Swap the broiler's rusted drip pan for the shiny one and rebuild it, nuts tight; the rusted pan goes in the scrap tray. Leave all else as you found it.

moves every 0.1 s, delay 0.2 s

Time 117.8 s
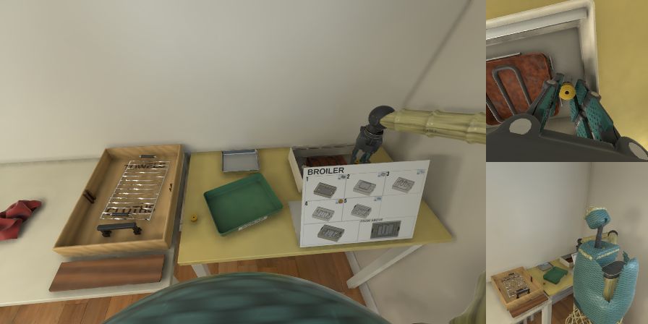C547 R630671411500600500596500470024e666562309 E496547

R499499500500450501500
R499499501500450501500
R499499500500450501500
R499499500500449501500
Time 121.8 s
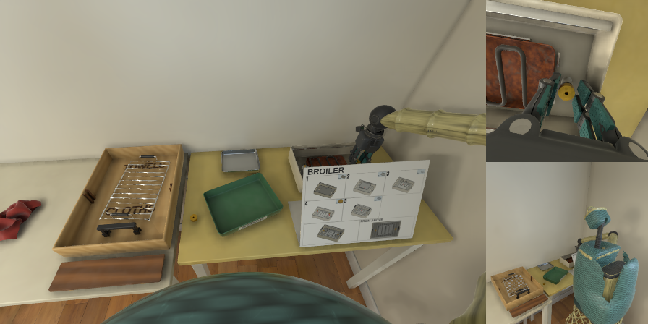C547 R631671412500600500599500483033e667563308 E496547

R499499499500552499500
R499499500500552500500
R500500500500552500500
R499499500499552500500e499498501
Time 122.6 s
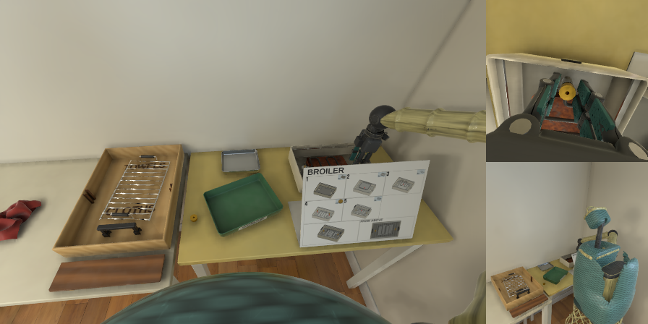C547 R631671412499600500484500401033e666560309 E496547

R499499499500515500500
R500499500500479500500e502505498
R500499500500458500500
R500499500500450500500
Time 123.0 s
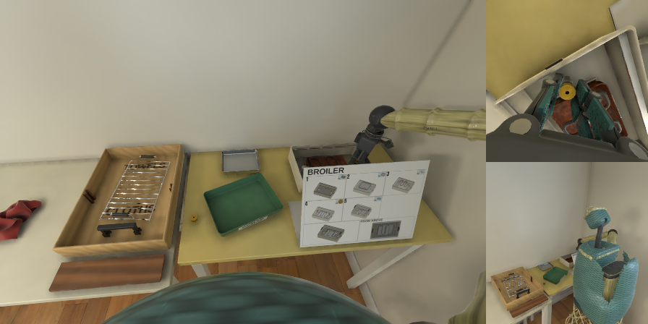C547 R630671411500600500436500423025e665559310 E496547

R500499500500447500500
R500499500500447500500
R500499500500447501500
R500499501500447501500
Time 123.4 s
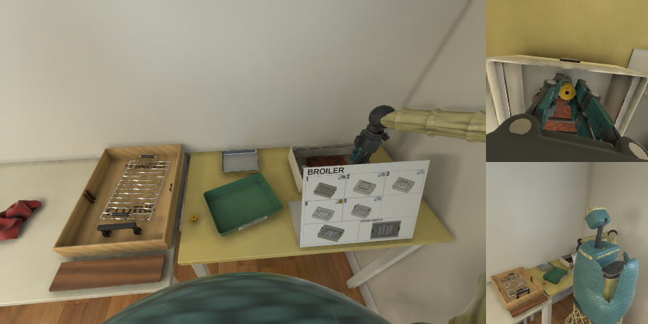C547 R630671411500600500500500400025e666560309 E496547

R500499501501447500500
R500499501501447500500
R500499501501447500500
R500499501501447501500e503507497
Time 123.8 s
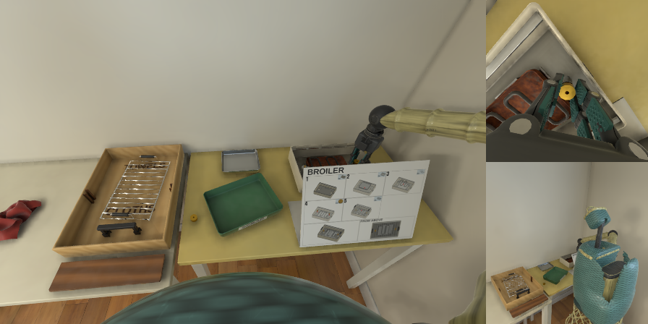C547 R630671412500600500570500429024e666561309 E496547

R500499501501447501500
R500499501501447501500
R500499501501447500500
R500499501501446500500
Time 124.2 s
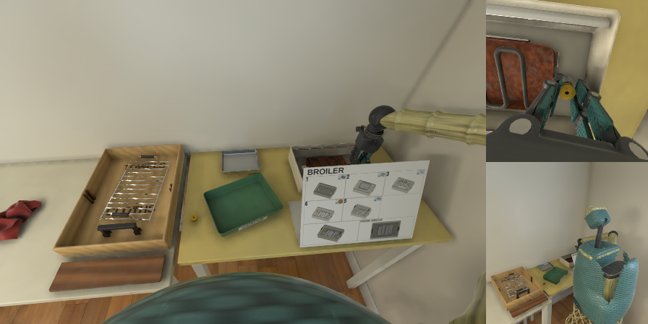C547 R630671412500600500600500499024e667564308 E496547

R500499501500446500500
R500499501500447500500
R500499501500448501500
R500499500500447501500
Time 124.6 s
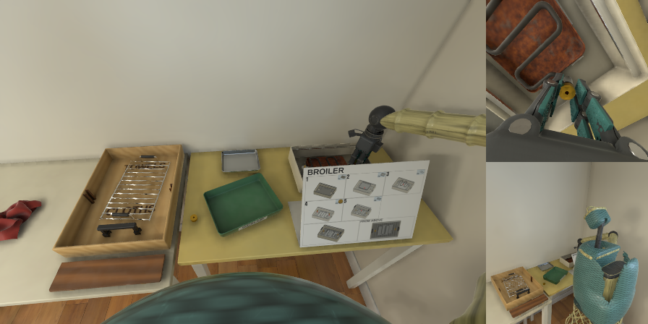C547 R631671412500600500571500570024e667564308 E496547

R500499500501447501500e502505498
R500499500501447500500
R500499501500448500500
R499499501500447500500
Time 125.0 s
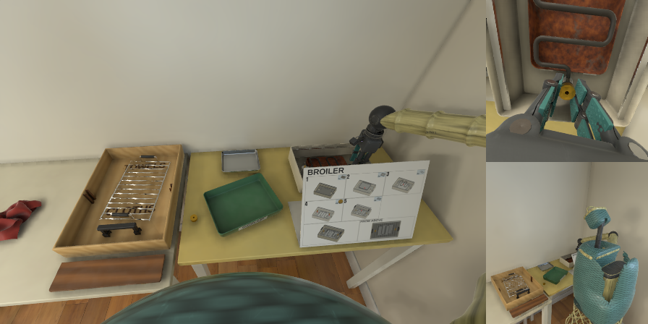C547 R631671411500600500501500600024e668565307 E496547

R499499501500447500500
R500499500501448500500
R500499500501448501500e502505498
R500499500500450501500
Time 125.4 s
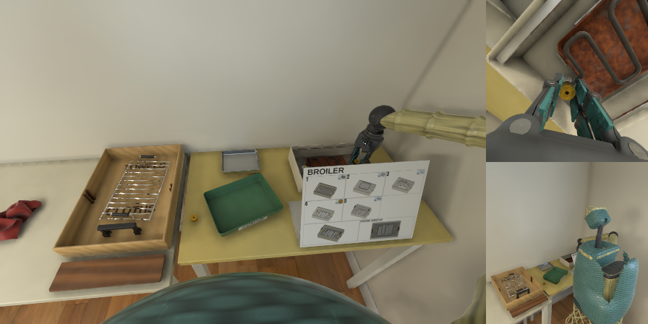C547 R631671412500600500430500572024e668566307 E496547

R500499500500453500500
R500499500501467500500
R500499500501485500500
hold
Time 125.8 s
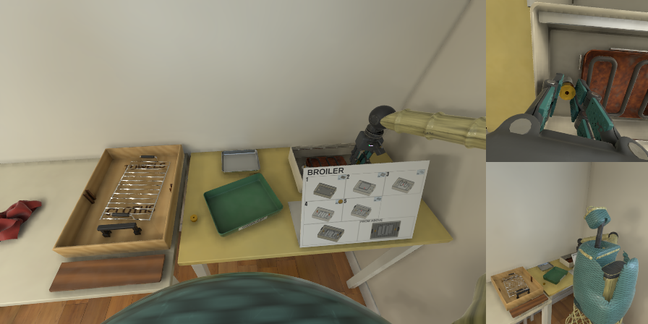C547 R630671411500600500400500505024e668567307 E496547

R500499500500500500500
hold
R500499500500501500510
R500499500500512500509
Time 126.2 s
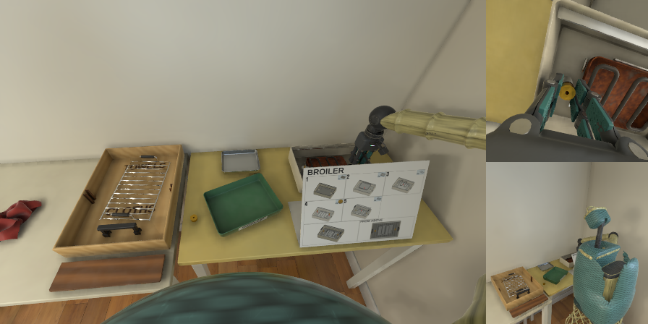C547 R630671412500600500400500492024e668567307 E496547

R499499500500530500500
R499499500500543500500
R499499500500549500500
R499499499500552499500e500500500
